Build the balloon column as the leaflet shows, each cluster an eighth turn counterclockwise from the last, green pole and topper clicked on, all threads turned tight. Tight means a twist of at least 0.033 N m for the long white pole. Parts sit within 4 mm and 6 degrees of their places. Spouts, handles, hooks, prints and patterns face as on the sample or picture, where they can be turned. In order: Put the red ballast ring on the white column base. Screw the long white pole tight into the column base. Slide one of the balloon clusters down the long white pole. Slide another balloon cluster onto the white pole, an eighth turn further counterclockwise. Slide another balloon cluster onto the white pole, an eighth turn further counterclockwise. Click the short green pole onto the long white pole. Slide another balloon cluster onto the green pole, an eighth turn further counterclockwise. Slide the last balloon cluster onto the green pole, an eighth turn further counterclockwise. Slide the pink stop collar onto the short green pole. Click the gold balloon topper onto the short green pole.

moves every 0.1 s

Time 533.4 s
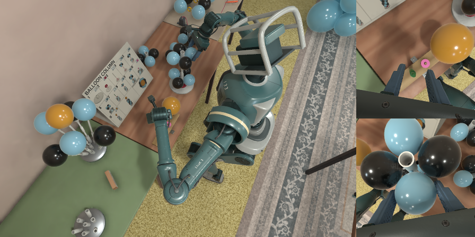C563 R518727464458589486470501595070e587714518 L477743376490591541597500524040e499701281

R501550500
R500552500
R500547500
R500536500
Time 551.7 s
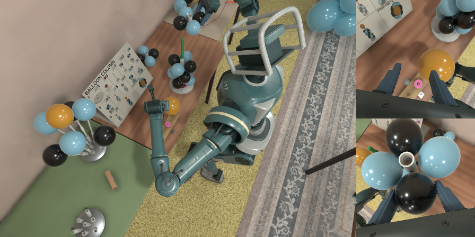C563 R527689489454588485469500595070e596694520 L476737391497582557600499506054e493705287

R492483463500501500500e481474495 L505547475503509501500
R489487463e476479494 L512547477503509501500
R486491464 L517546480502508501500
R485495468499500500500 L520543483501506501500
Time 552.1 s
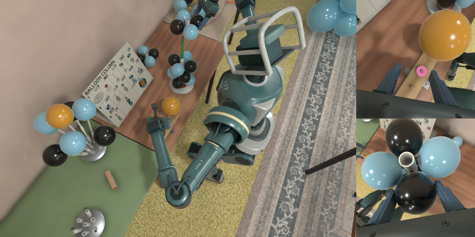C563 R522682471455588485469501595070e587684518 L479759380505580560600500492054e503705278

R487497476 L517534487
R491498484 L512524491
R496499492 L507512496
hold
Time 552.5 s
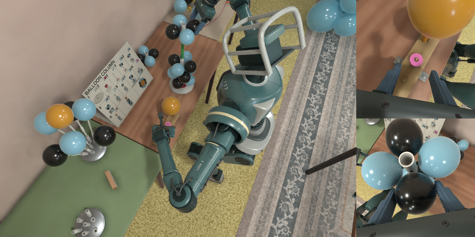C563 R518681464455588484470501595070e580682515 L485770376506580560599501489054e506705276

hold
hold
R499507500
R499514500
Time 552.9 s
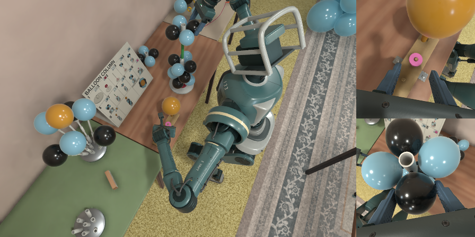C563 R518682464455588484470501595070e580682516 L485770376506580560599501489054e506705276

R500521500
R500526500
R500533500
R500539500
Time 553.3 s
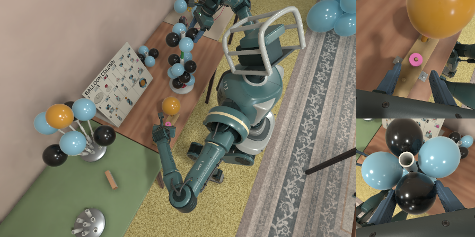C563 R518695464455588484470501595070e583688518 L485770376506580559599501489054e506705276

R500548500
R500553500
R501551500
R501544500e517516503
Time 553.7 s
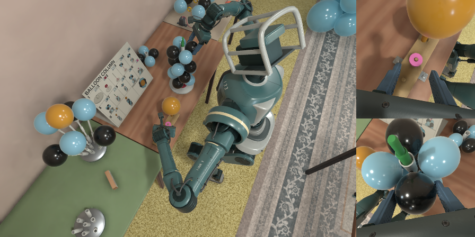C563 R518715464455588485470501595070e590698520 L485770376506580559599501489054e506705276

R500532500
R500520500
R500509500
R500503500
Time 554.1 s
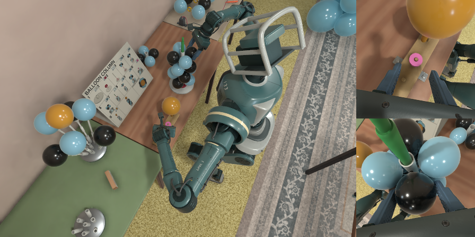C563 R518723464454588485470501595070e593701520 L485769376506580559599501489054e506705276

hold
hold
hold
R500500500500501500521
hold
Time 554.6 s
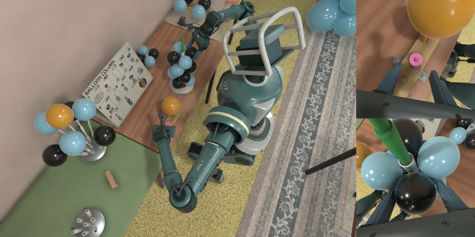C563 R518723464454588485471501596080e593701520 L485770376506580559599501489054e506705276

hold
R502500501
R510497504
R520494508
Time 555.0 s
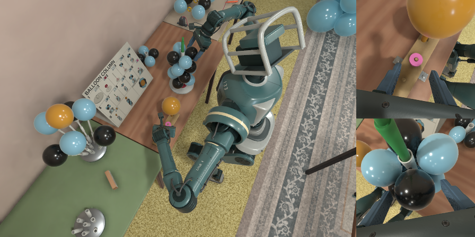C563 R520722465454588485471501596091e595701520 L485770376506580559599501489054e506705276

R524493520
R523495533499499500500
R515500545499498501500
R505506552499497502500
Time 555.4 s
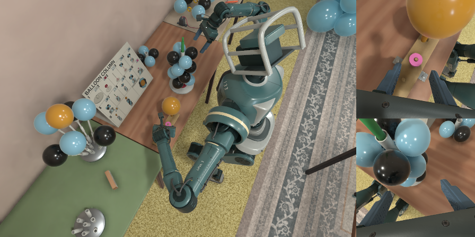C563 R528721477454587484470501595091e614701519 L485769376506580560599501489054e506705276

R491512553499497502500
R481516550499498502500
R471520544500498502500
R464523537500497503500
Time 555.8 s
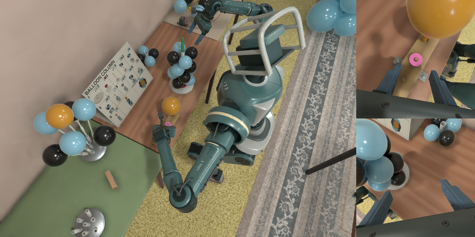C563 R522727498452585481466502594091e619703518 L485769376506580559599501489054e506705276

R457525530500497503500e467511505
R453526525500497502500e462510505
R451527519500498502500e459511503
R449527515500498503500e456515500
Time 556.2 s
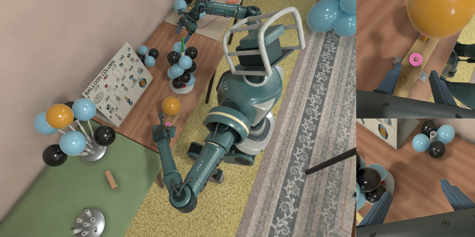C563 R501739510449583478462502593091e604707520 L485770376506580559599501489054e506705276

R448526511500497503500
R448526509499497503500
R447526506499498503500
R447526505500498503500
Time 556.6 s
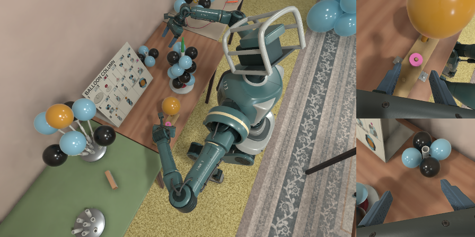C563 R480750515447581474459502591091e585714518 L485770376506580559599501489054e506705276

R447526503500497502500
R448525503500497502500
R458519501500498502500
R470513500500499502500
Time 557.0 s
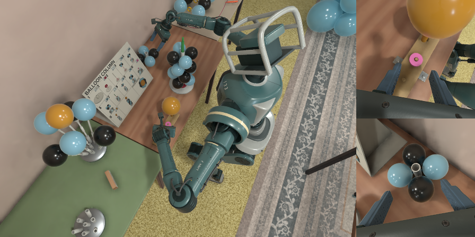C563 R463759517447580472455502589091e564718509 L485770376506580559599501489054e506705276

R484505499
hold
hold
R499500499
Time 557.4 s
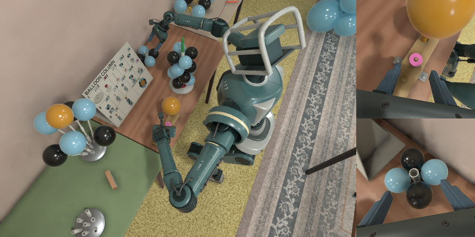C563 R459760517446579472455501589091e559718507 L485769376506580559599501489054e506705276

hold
R499502500
R500511500
R500522499
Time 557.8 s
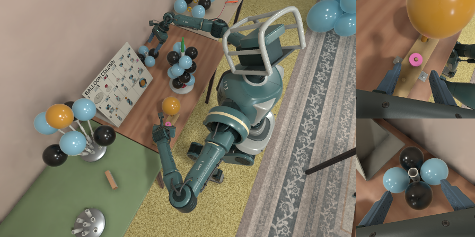C563 R459762517446579472455501589091e559718506 L485769376506580559599501489054e506705276

R500531499
R500533500
R501530500
R500523500500500500477
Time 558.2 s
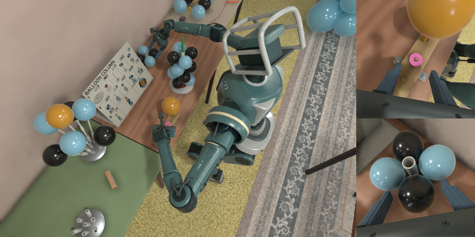C563 R459776516446579472455501589091e558724504 L485770376506580559599501489054e506705276

R500514500
hold
R500501500
hold
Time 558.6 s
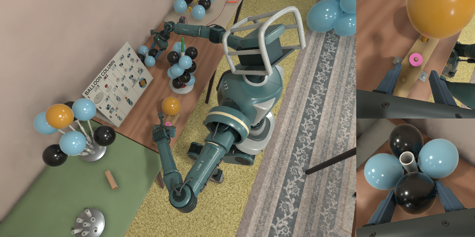C563 R459779517446579472455501589070e557725503 L485770376506580559599501489054e506705276

hold
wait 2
R501489500
R503476499
R508460499500498500500
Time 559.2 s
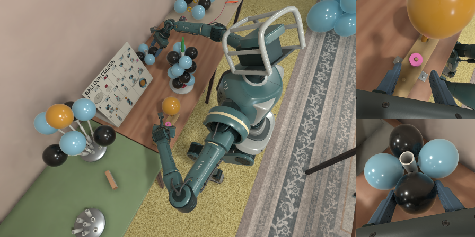C563 R460772516446579472455501589070e559724504 L485770376506580559599501489054e506705276

R513451498500495500500
R517446498500494500500
R521447496500492500500
R524448495500491500500
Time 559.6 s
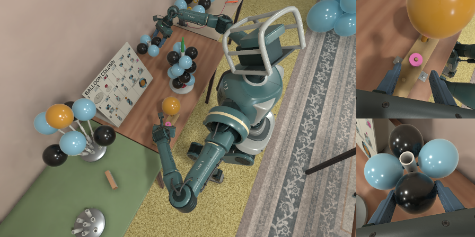C563 R467750515448579467446500584070e566716511 L485770376506580559599501489054e506705276

R525448494499491500500
R526448493499492500500
R527449492500492500500
R528450491500491500500
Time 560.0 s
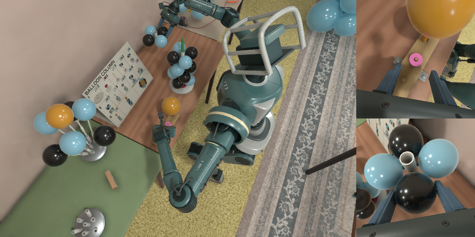C563 R479728512452579461437500577070e573708515 L485770376506580559599501489054e506705276

R529451489499491500500
R530452487499491499500
R530453486500491499500
R530454484500491500500
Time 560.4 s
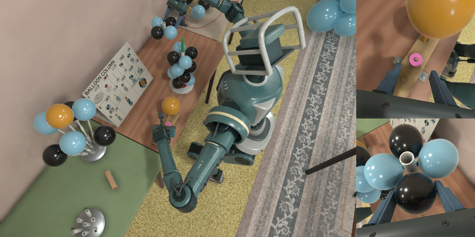C563 R491708506458579455427500569070e578701517 L485770376506580559599501489054e506705276

R530455481499492500500
R530456477499492500500
R529458473500491500500
R528463466500491500500e505484500
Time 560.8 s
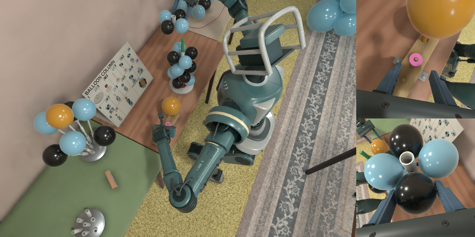C563 R504690496463579450419500559070e581695518 L485770376506580559599501489054e506705276

R525469459500491499500
R520477453500492499500
R514484451499492500500
R509492458499493500500
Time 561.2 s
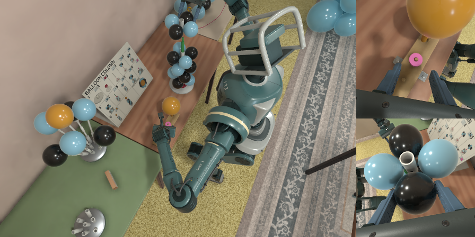C563 R511682476470579447413500549070e581690517 L485770376506580559599501489054e506705276

R506496470499495500500
R503498484
hold
hold
hold
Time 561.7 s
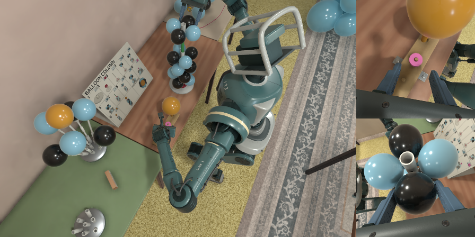C563 R513681470472579445411500546070e579690517 L485769376506580559599501489054e506705276

hold
hold
R499500501
hold
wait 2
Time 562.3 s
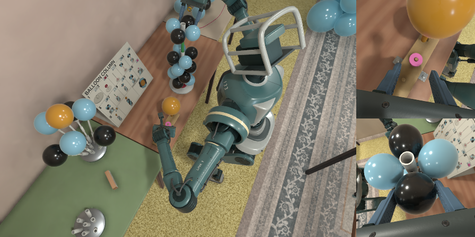C563 R512681471472579445411501547070e579690517 L485770376506580559599501489054e506705276

R500506500 L501507506
R500513499 L501514512
R500520500 L502520518
R500524500 L502521519
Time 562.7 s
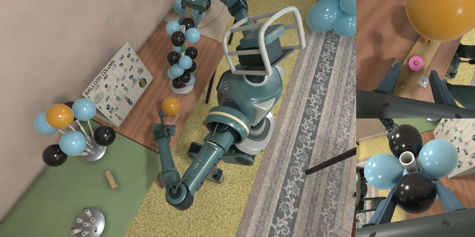C563 R512686470472579445412501547070e580692518 L485774380506580559599501489054e502709279

R500529500 L502519517
R500533500 L502515513500500500476
R500536500 L501509508
R500536500
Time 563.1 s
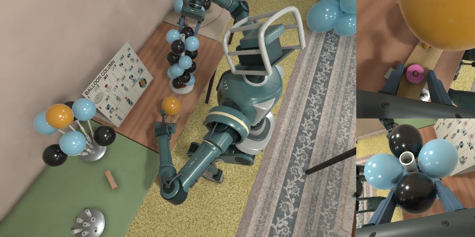C563 R512699470471579445412500547070e585699519 L486781386506580559599501489040e498715284

R501528500
R500518500 L500500500
R500509500
R500503500
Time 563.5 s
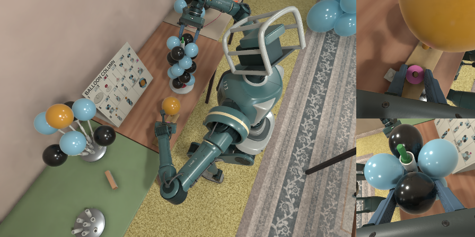C563 R512708470471579445412500547070e589703520 L486781386506580559599501489033e498715284

hold
hold
R500500500501500500521 L500492499
L499483498
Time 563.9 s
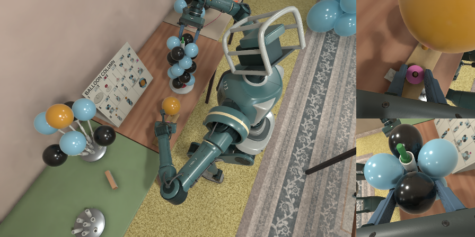C563 R512708471471579446412500547072e589703520 L486780386506580559599501489033e498714284

R500500500500500499500 L497471492
R501500502 L494462486
R505497509 L492453488
R511493520e516495503 L489448494
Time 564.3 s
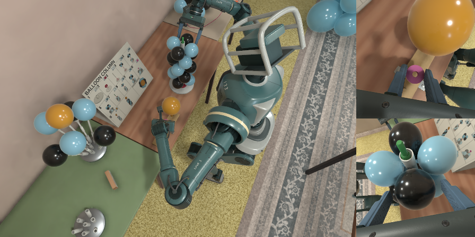C563 R513707473472579446412501547091e589703520 L483762381506580560599501489033e502707279

R519491533 L487445502500499500500
R527490542 L487445508500497500500
R532491545 L487446514500496499500e483494512
R533493544 L488448519500494499500e478496518
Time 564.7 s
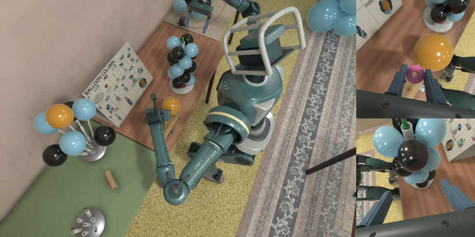C563 R525703490471579446412500547091e601701521 L478739385504580560600500493033e499704281

R528496535 L489449524500493500500e473497523
R520498524 L491451528501493500500e470496530
R510499512 L493452531501493500500
L496455534500493500500
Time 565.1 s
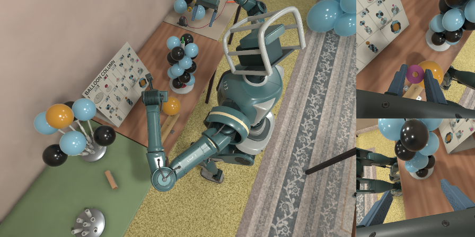C563 R532702498472579446412500547091e609700520 L475718397498580560600500504033e487702293

L499457537500493501500
L502459540500493501500
L507462542500493500500
L511466544500493500500
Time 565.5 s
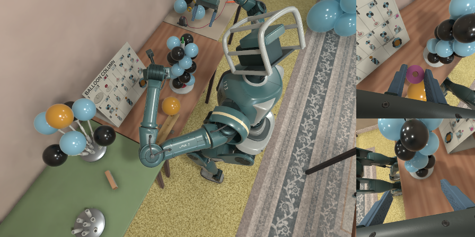C563 R532702498472579446412500547091e609700520 L477702414492580559599500514033e476694313

L515470545500494500500e489470550
L518474546501494500500e494471550
L522478547501493500500
L526483547500493500500
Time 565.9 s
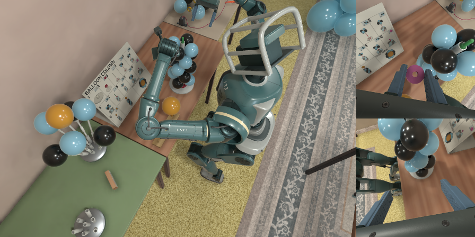C563 R532702498472579446412500547091e609700520 L484692431487580559598500522033e473683335

L529486546500493501500
L531489545501493501500
L533491544501493500500
L533494541500494500500
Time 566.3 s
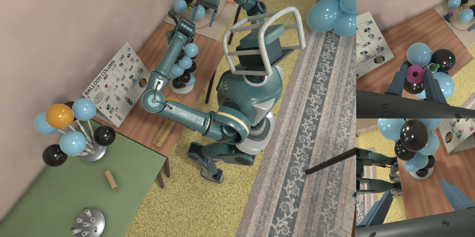C563 R532702498472579446412500547091e609700520 L498687452480580557594500533033e478672357

L527496533500495500500
L518497523501496500500
L509498511
hold
